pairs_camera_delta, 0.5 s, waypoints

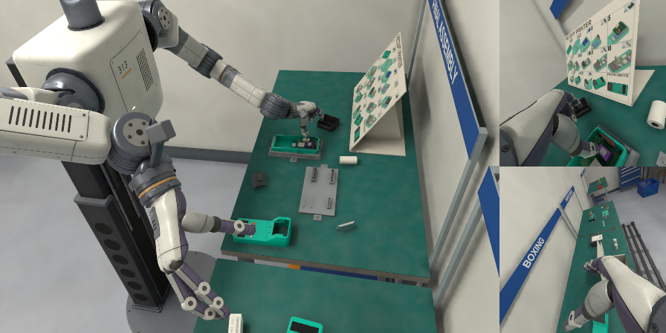R -20 137 533, 86 46 22, -30 81 -50, 96, tips 15 -12 123, 21 106 124, 4 106 125, -13 107 122, -28 104 102. L 231 -142 1418, 42 63 66, -61 73 -31, 52, tips 15 -1 125, 15 -93 126, 6 -43 74, -10 -40 66, -21 -39 60. Camera 961, -9 -73 -68

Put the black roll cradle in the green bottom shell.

R: position x=+1 y=+0 z=+0 | L: position x=+29 y=-39 z=+30 rotation rx=+16.5 ry=+21.4 rz=+21.0 grip=-1 thumb thumb_x=+0 thumb_y=+1 thumb_z=+0 index index_x=+0 index_y=+0 index_z=+0 middle middle_x=+0 middle_y=+0 middle_z=+0 ring ring_x=+0 ring_y=+0 ring_z=+0 little little_x=+0 little_y=-1 little_z=-1
